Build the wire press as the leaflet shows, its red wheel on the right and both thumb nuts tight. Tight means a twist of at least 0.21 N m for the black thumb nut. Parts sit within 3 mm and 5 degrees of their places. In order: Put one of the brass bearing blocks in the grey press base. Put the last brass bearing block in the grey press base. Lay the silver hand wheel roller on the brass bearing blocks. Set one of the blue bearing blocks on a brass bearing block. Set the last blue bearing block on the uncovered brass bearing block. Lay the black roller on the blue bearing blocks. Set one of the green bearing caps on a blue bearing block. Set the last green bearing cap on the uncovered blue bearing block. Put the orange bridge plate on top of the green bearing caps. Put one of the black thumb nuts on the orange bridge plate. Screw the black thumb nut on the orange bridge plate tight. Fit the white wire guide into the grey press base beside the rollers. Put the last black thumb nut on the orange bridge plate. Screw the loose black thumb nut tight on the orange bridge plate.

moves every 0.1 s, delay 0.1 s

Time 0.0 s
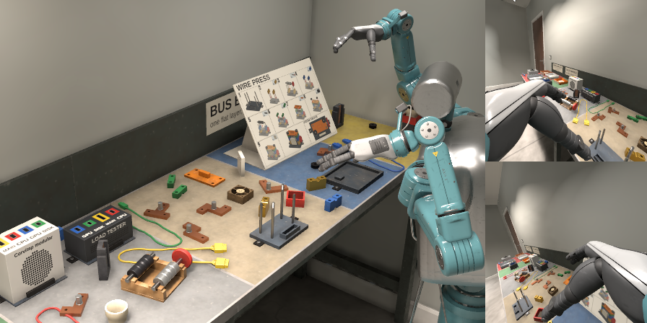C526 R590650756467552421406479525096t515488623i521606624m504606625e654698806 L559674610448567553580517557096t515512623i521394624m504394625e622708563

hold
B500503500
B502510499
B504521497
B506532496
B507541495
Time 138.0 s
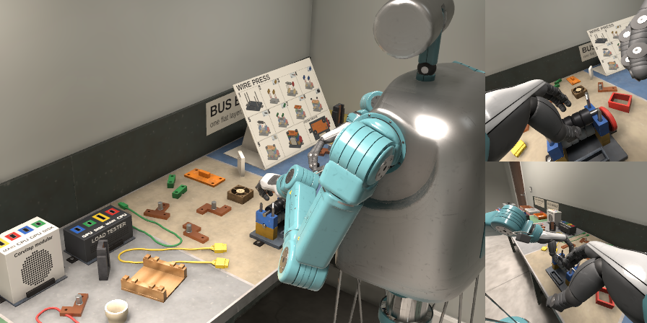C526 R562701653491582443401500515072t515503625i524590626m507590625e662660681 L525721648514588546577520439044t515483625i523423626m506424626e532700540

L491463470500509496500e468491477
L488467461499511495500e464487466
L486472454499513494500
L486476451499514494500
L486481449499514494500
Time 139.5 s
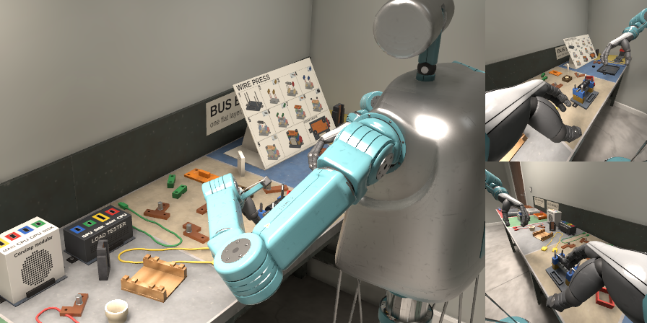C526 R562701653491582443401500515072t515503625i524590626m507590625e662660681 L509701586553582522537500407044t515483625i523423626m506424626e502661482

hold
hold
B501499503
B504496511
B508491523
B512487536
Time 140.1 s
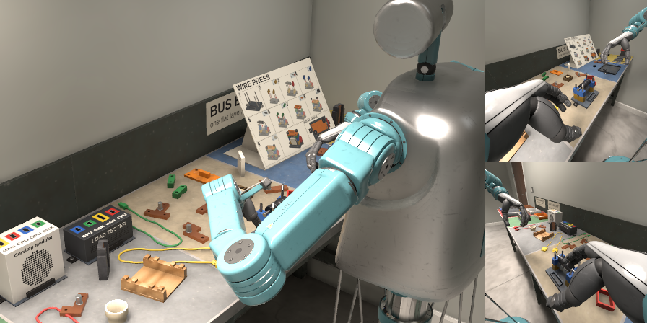C526 R560701654493582443401500513072t515503625i524590626m507590625e660660683 L508701585553582523539500408044t515483625i523423626m506424626e503661481

B515483547
B518480557
B521477564
B524475570
B525474574
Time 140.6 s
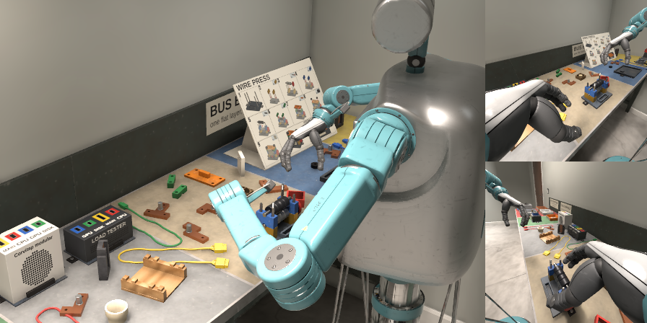C526 R541701658504582442400500492072t515503625i524590626m507590625e636660705 L505701581547582533557500418044t515483625i523423626m506424626e520661478

B526474576
B525474576
B524475573
B523476569
B521478562
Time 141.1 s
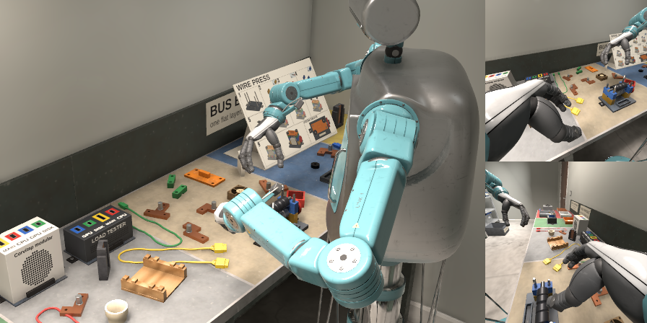C526 R515701658521582446406500465072t515503625i524590626m507590625e592660730 L501701573536582545578500437044t515483625i523423626m506424626e545661478

B518481554
B514484544
B511488534
B507492522
hold
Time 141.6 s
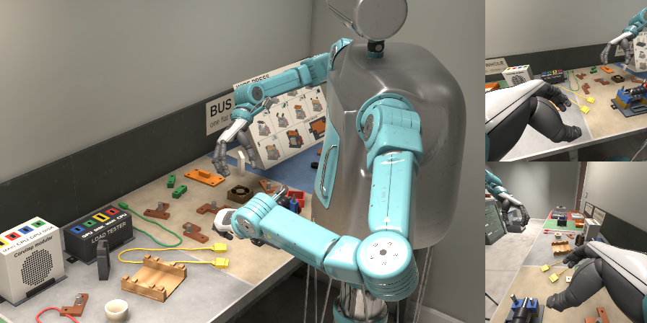C526 R499701654530582450414500449072t515503625i524590626m507590625e560660739 L500701568528582551588500452044t515483625i523423626m506424626e561661483

hold
hold
hold
hold
R498501502500502500500t500498500i500502500m500502501
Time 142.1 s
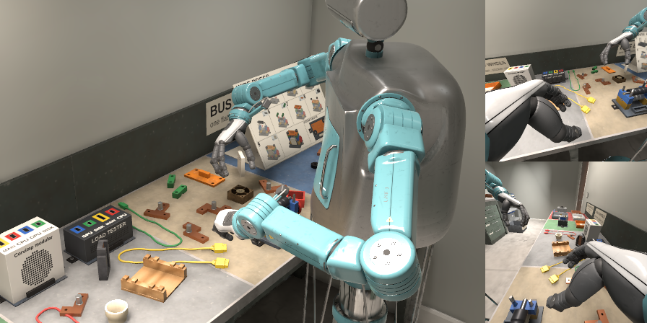C526 R498701653530582450414500448072t515503625i524590626m507590625e557660739 L500701568527582551588500452044t515483625i523423626m506424626e562661484

R497501505500504500500
R494501510501508500500m500502500
R491502515501513501500
R488504519502517501500
R487505521502519501500
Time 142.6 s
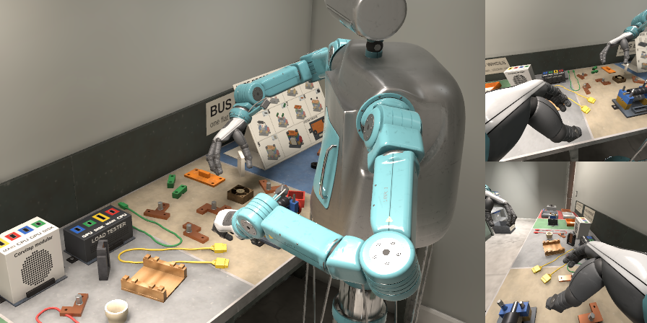C526 R495702658522582448408500461076t515502625i524592626m507593625e559656741 L500701568527582551588500452044t515483625i523423626m506424626e562661484

R486505522502519501500
R486505522502519500500
R486506522502520500500
R486507522502520500500
R486507521503520500500
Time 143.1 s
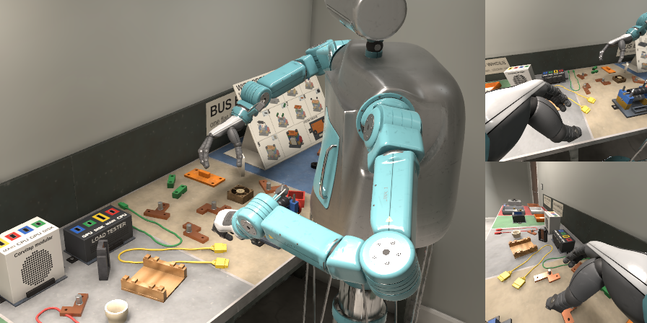C526 R487705670503584446400500495076t515502625i524592626m507593625e564651744 L500701568527582551588500452044t515483625i523423626m506424626e562661484

R485507521503520500500
R486508521502520500500
R486509521502520500500
R486509521503520500500
R486508520503519499500
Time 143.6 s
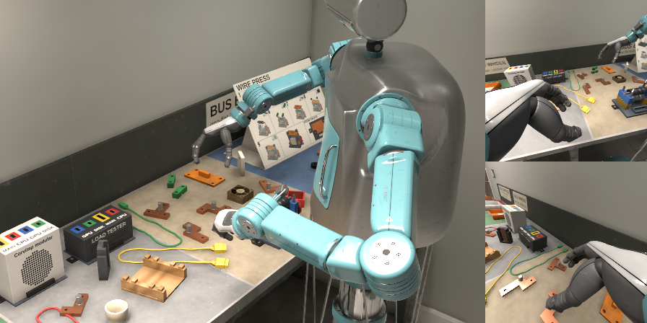C526 R479709681485586452405500530076t515502625i524592626m507593625e569660740 L500701568527582551588500452044t515483625i523423626m506424626e562661484

R486508520502519499500
R486509520502520499500
R486510520502520499500
R486510519502519499500
R486510519502519499500
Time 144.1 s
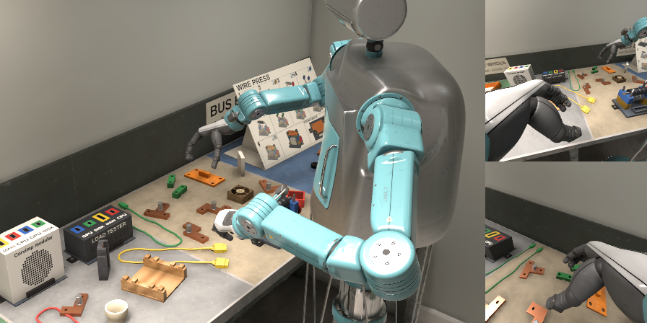C526 R471714692472588462421501561076t515502625i524592626m507593625e569673733 L500701568527582551588500452044t515483625i523423626m506424626e562661484

R486511519502520499500
R486511519502520498500
R486511519502519498500
R486511519502519498500
R486512518501520498500
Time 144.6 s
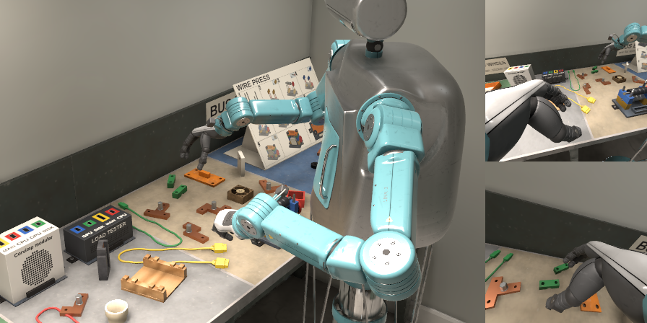C526 R464720703464590477447500585076t515502625i524592626m507593625e563684723 L500701568527582551588500452044t515483625i523423626m506424626e562661484

R486512518501520498500
R486512518501519498500e478508483
R486512519501519498500e477505483
R485512519501519498500e476504482
R486512517501519499500e476503481
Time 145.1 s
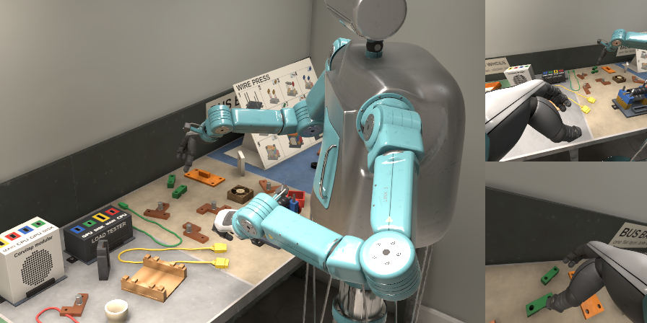C526 R456726713461592491479501598076t515502625i524592626m507593625e552689714 L500701568527582551588500452044t515483625i523423626m506424626e562661484

R488511515501517499500
R491508512501513499500
R494506508500508499500
R497503504500504499500
hold
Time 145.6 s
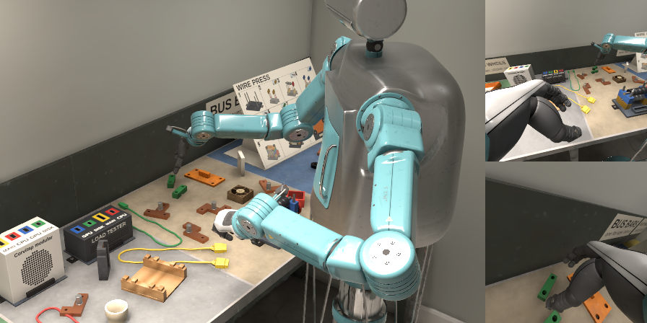C526 R451730720462593500502500600076t515502625i524592626m507593625e542690706 L500701568527582551588500452044t515483625i523423626m506424626e562661484

hold
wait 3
R501500499
hold
hold
hold
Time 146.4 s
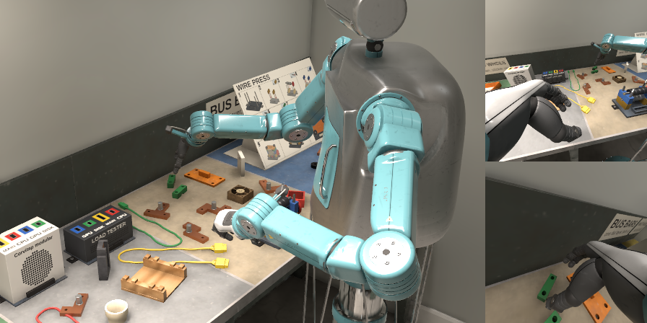C526 R451730720463593501503500600076t515502625i524592626m507593625e541690706 L500701568527582551588500452044t515483625i523423626m506424626e562661484

R499504500
R497509500
R494517500
R492523500
R491525501
R491523501
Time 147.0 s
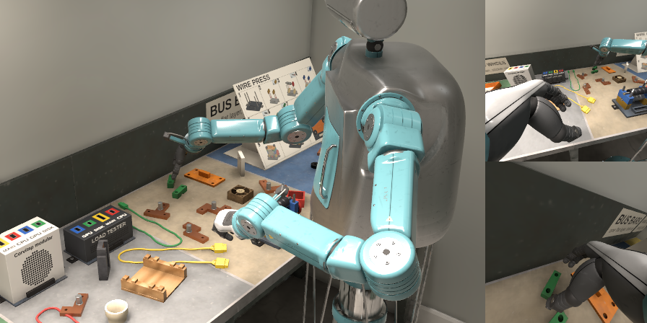C526 R449737720463593501503500600076t515502625i524592626m507593625e539690703 L500701568527582551588500452044t515483625i523423626m506424626e562661484

R493517500
R496511500
hold
hold
Rm499500500
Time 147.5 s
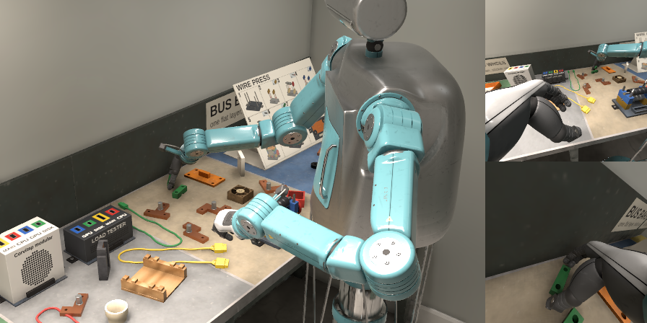C526 R446745720463593501503500600076t515502625i524592626m507592625e536690700 L500701568527582551588500452044t515483625i523423626m506424626e562661484

hold
R500501500
Rt500504500i500497500m500495500
hold
Rt500504500i500497500
Rt500504500i500496500m500495501
Rt500504500m500495501
Rt500504500i500496500m500495500
Rt499504500i500496500m499495500
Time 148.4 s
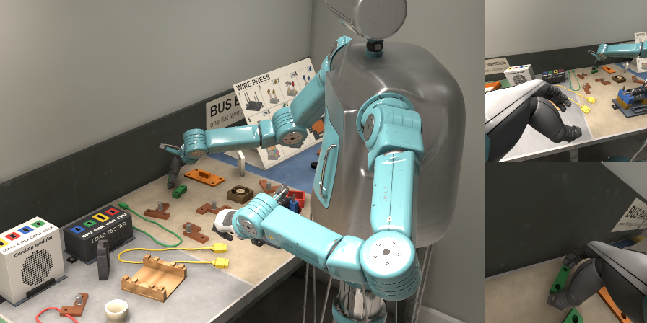C526 R446744720463593501503500600065t516507625i524587626m507587626e536690700 L500701568527582551588500452044t515483625i523423626m506424626e562661484

Rt499504500i500496500m499495500
Rt500504500i500496500m499495500
Rt500499500i500501500m500495500
Rt500503500i500499500m500498500
Rt501514499i499494499m500494499
Rt502525497i499488499m499490498
Rt502527495i499487498m499487497
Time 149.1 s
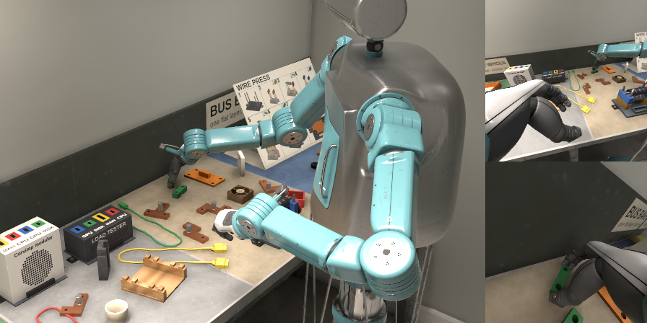C526 R446745720463593501503500600056t515512625i524582625m507583625e536690700 L500701568527582551588500452044t515483625i523423626m506424626e562661484

R499499500t502527495i499485498m499486497
R500497500m499485497
R500489500
R500479500m500486497
R501471498500498500500e504497512
R503467496500495500500
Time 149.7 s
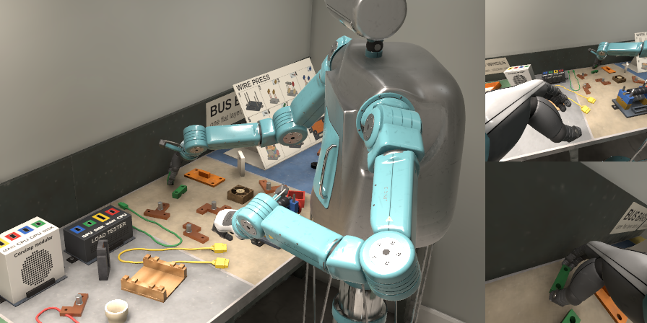C526 R446740720463593501503500600054t516513625i524582625m506582625e537690701 L500701568527582551588500452044t515483625i523423626m506424626e562661484

R506468492500491500500
R509473488500487500500
R511479485500483500500
R512483483500482500500t500527494
R512485482500481500500
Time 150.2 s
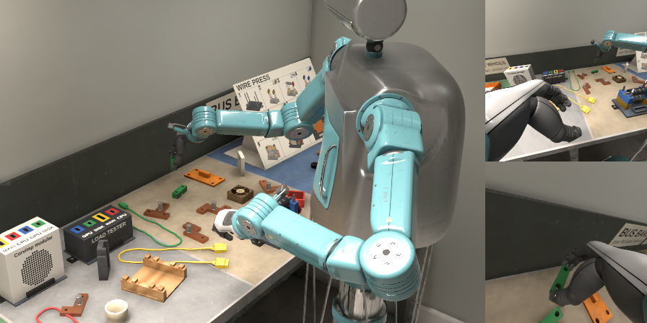C526 R450726715463593494484500599054t516513625i524582625m507582625e543689709 L500701568527582551588500452044t515483625i523423626m506424626e562661484

R513486481500481500500
R513486481500481500500e517491520
R513486481500481500500
R513486481499480500500
R513487481499480499500
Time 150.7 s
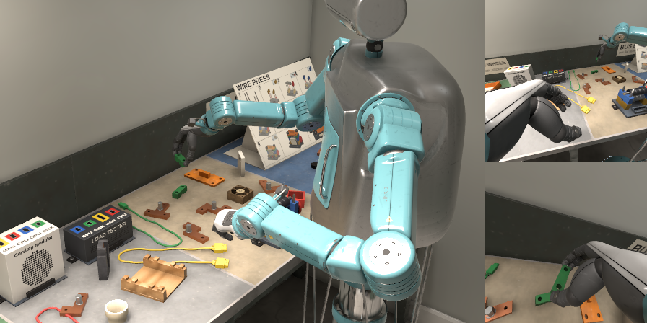C526 R457718705466593483452499588054t514512624i524581625m507582625e552686718 L500701568527582551588500452044t515483625i523423626m506424626e562661484

R513486481500481500500t503527495
R513487481500481500500
R513487480500481500500
R513487480500481500500
R513488480499481500500
